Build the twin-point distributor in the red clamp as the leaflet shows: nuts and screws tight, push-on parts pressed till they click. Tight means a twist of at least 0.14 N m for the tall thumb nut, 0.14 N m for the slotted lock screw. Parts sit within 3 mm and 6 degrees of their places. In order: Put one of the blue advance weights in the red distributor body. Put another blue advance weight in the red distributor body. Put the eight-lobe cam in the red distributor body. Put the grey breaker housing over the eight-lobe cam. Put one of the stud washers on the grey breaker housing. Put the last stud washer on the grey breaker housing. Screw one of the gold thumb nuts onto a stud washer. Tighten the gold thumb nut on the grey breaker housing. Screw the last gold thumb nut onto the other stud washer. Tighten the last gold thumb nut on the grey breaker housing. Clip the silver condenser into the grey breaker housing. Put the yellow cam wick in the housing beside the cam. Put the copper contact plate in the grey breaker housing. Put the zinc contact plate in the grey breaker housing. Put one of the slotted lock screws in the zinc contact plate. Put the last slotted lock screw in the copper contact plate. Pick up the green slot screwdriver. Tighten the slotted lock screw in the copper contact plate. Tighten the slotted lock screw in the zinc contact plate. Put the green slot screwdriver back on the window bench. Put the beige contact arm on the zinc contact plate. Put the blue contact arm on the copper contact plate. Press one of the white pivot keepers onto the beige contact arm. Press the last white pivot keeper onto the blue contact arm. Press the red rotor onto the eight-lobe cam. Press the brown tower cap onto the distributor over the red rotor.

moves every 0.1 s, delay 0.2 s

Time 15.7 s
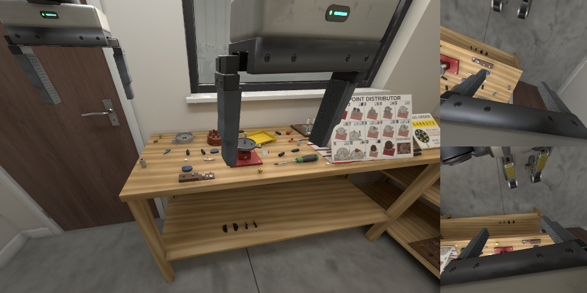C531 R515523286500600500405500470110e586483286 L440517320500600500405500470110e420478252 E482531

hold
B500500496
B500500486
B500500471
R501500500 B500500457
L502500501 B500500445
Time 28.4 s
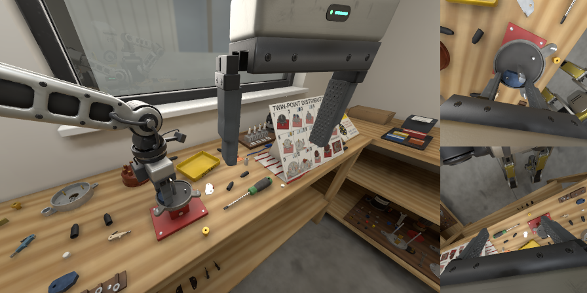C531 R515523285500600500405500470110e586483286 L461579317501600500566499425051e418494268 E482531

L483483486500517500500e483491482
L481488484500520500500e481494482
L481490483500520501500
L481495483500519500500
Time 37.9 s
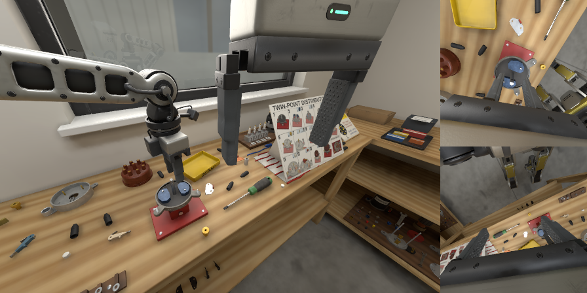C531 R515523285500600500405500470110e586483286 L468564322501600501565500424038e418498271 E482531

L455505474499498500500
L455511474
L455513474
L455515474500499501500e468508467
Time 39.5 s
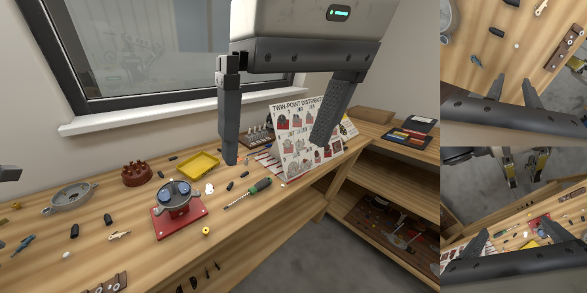C531 R515523285500600500405500470110e586483286 L394579279501600500571500430038e371523210 E482531

L459513476
L466510480499499500500
L475508486
L487505492
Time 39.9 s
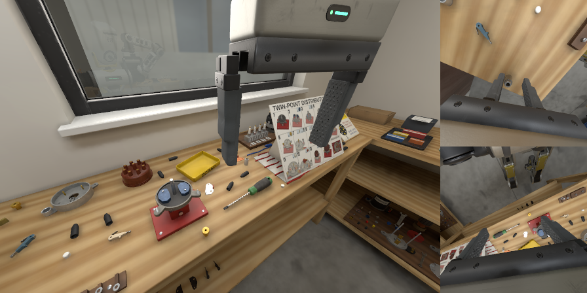C531 R515523285500600500405500470110e586483286 L376585268500600500572500431038e372534196 E482531

L495502497
hold
hold
hold
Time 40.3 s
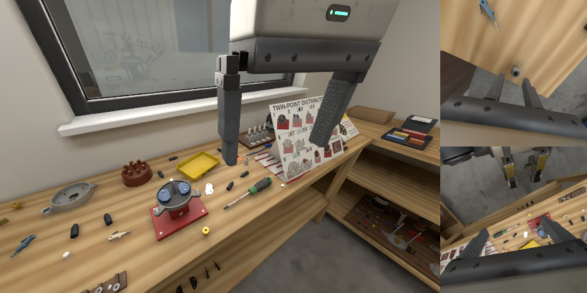C531 R515523285500600500405500470110e586483286 L369587264501600500573499432038e373537192 E482531

hold
L504509501
L506519501501499500500
L505524500
L502521500
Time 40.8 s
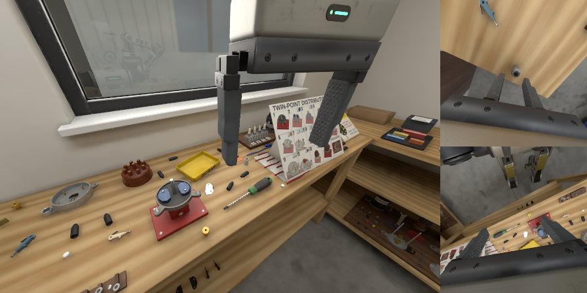C531 R515523285500600500405500470110e586483286 L369588264500600500573500432038e373536193 E482531

L500513500
hold
hold
L500500500500500501462
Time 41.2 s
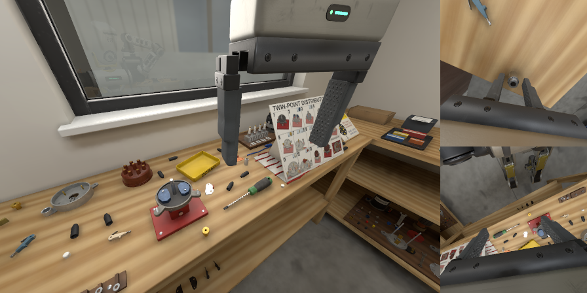C531 R515523285500600500405500470110e586483286 L371597264500600500574500432038e373537192 E482531

hold
hold
hold
hold
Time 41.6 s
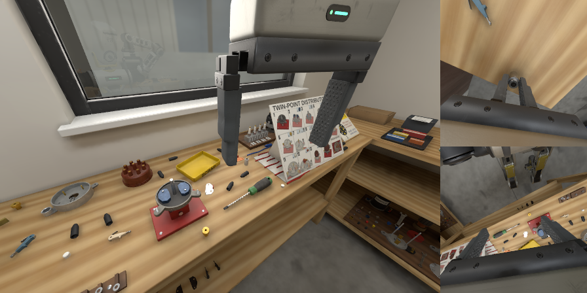C531 R515523285500600500405500470110e586483286 L371597264500600501574501432022e373537192 E482531

hold
L509488505
L519477511500499500500
L532475520500497500500
L542479525500496499500
L547482528500496499500
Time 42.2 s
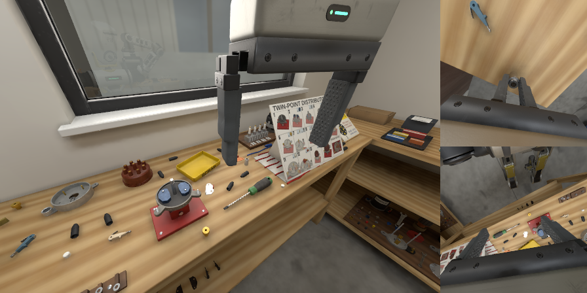C531 R515523285500600500405500470110e586483286 L374592267499600501574501433022e373536194 E482531

L547483528500496500500
L547483528500496500500
L547483528500495499500e506473545
L547483528500495499500
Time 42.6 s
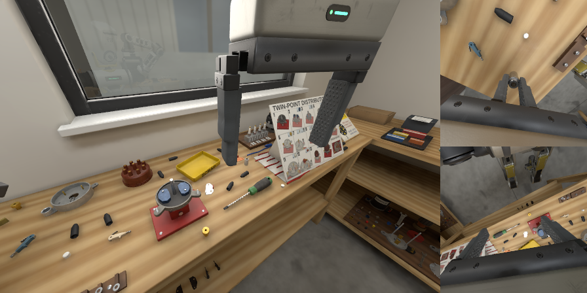C531 R515523285500600500405500470110e586483286 L393584278499600500578501437022e371527209 E482531

L546483528500496500500
L547483528500496500500
L547483528501496499500
L546483528501496499500e525479542
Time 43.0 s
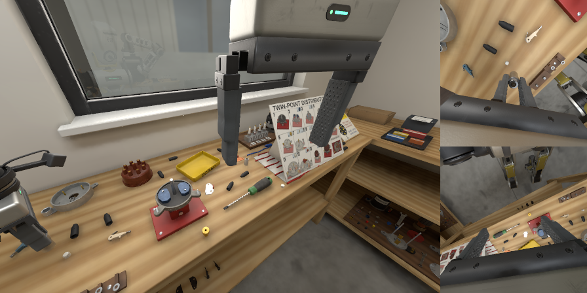C531 R515523285500600500405500470110e586483286 L413577290499600500582500442022e375516229 E482531

L546483528500496500500e530478541
L547482528500495500500
L547483528501496500500
L546483528501496500500
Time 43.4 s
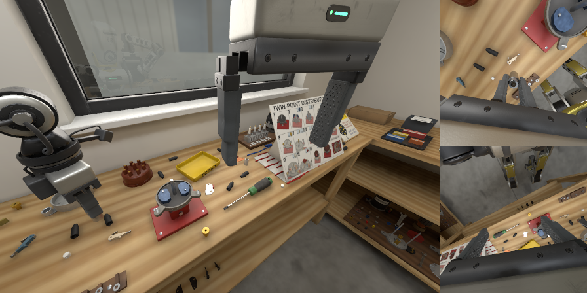C531 R515523285500600500405500470110e586483286 L433570301500600500585500448022e386507248 E482531

L546484527500496500500
L543485526500495499500
L538488523501495499500
L530494518
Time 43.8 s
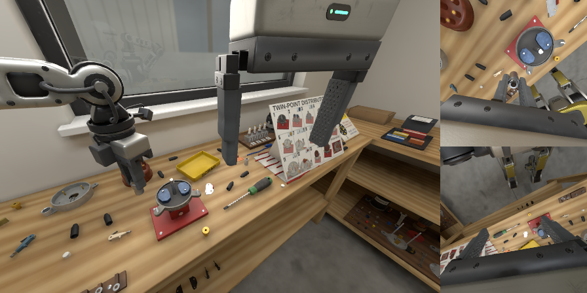C531 R515523285500600500405500470110e586483286 L453562313499600500588500453022e402502263 E482531

L522499513
L511501507500500500500
hold
L500500500
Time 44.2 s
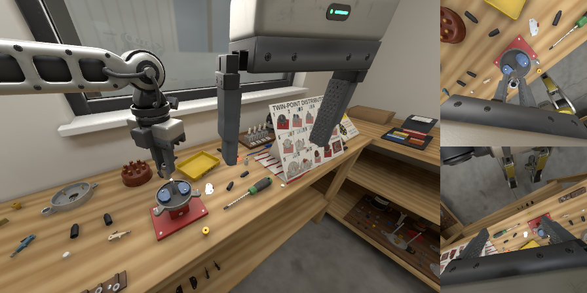C531 R515523285500600500405500470110e586483286 L466559321500600500590500457022e414501271 E482531

hold
hold
L499501500
L499504499
L499508499e499500500
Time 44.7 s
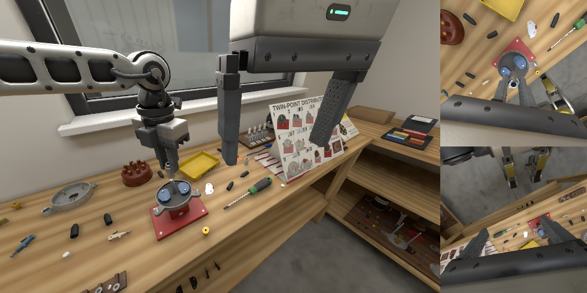C531 R515523285500600500405500470110e586483286 L467560322500600500590500457022e415502272 E482531

L499512500e500501501
L500516500
L500521500
L500522500
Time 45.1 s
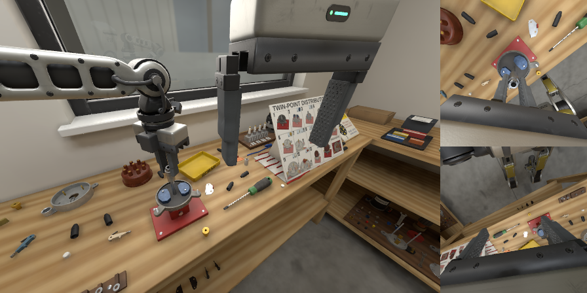C531 R515523285500600500405500470110e586483286 L467563321500600500590500457022e415502272 E482531

L500520500
L500518500
L500515500
L500508500
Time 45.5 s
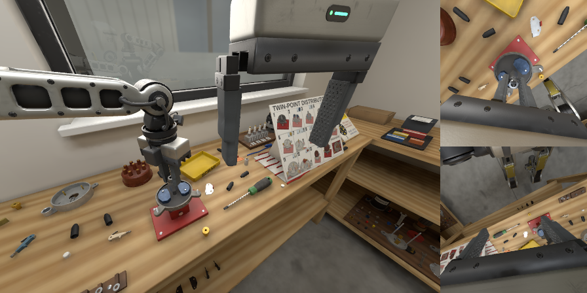C531 R515523285500600500405500470110e586483286 L467572321500600500590500457022e414506273 E482531

hold
hold
L500501500500500500511
hold
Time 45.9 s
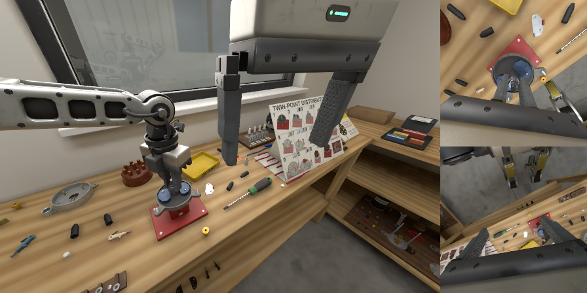C531 R515523285500600500405500470110e586483286 L467576321500600500590500457022e414507274 E482531

hold
hold
L500491500
L499475500
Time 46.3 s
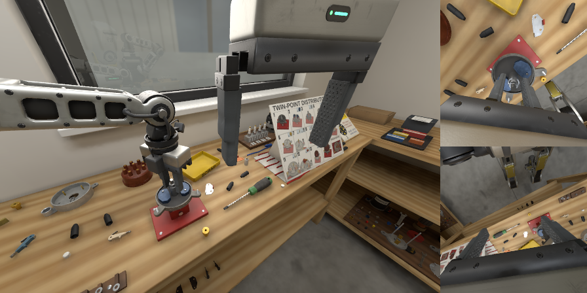C531 R515523285500600500405500470110e586483286 L467576321500600500590500457033e414507274 E482531

L490465502500503500500
L476465504500508500500
L464477505500513500540
L458494506500517500540
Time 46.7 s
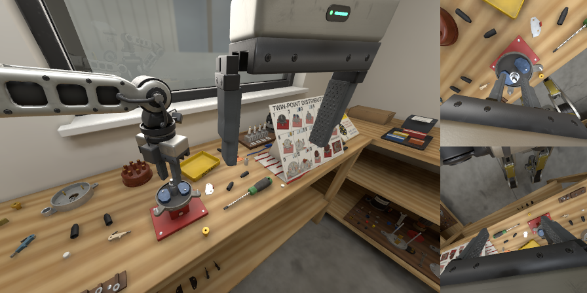C531 R515523285500600500405500470110e586483286 L465567322500600500590500456033e413504272 E482531

L454508506500518500540
L450515507500518500540
L448518508500517501532e478514489
L447520508500517501500e481513489
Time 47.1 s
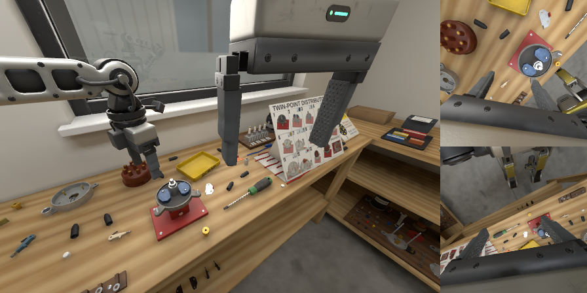C531 R515523285500600500405500470110e586483286 L449563324500600500578500437078e404506267 E482531

L448520507500517500500
L447519508500517500500
L447519508500517500500
L448519508500517501500
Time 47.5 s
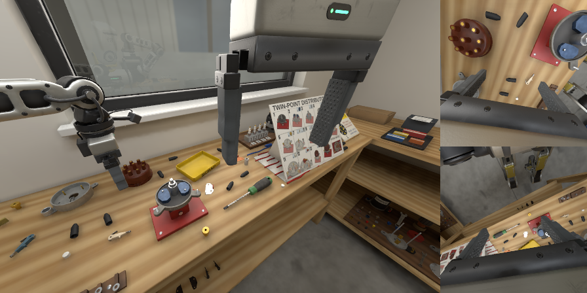C531 R515523285500600500405500470110e586483286 L426571327500600500559500420110e395512262 E482531

L448519507500517501500
L448519507500517501500
L447519508501517500500
L448519508501517500500
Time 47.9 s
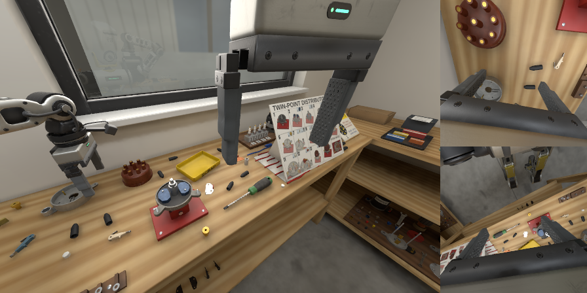C531 R515523285500600500405500470110e586483286 L404579331500600500538500407110e390519260 E482531

L453517507500515500500
L462514506500513501500
L475509504500509501500
L489504502
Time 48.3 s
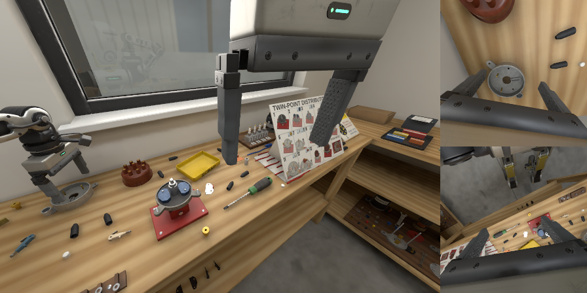C531 R515523285500600500405500470110e586483286 L382587334501600500515500401110e390527262 E482531

hold
hold
hold
hold
